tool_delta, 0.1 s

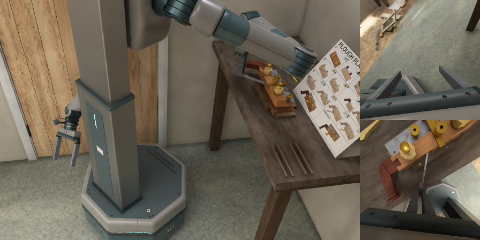R 310 972 1396, 0 100 -1, -51 -1 -86, 11. L -543 1454 1263, -18 77 -61, -79 26 56, 128. Base. Camera 1845, 2 67 74, 100 -3 0

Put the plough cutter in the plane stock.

R532499500500500500489 L500500500 B500500500
